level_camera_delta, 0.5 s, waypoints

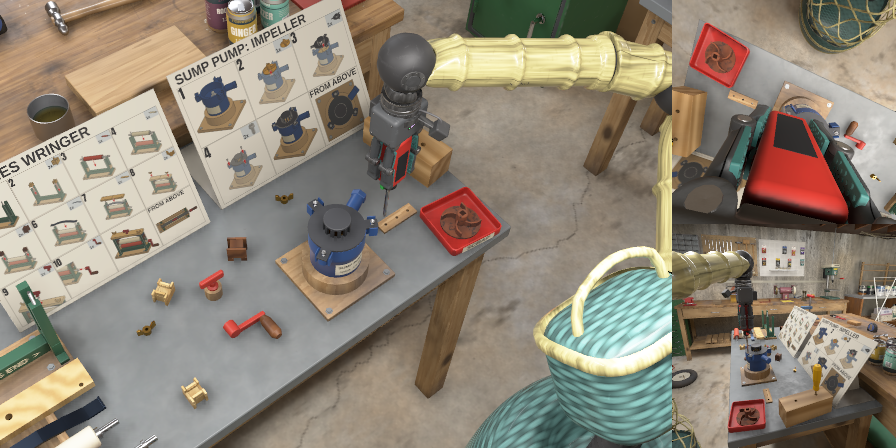R 127 1066 910, -1 100 -2, -70 -2 -71, 42. Base. Camera 1371, 2 80 59, 100 -3 0

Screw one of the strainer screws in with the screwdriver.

R475498499501499500490 B500500500
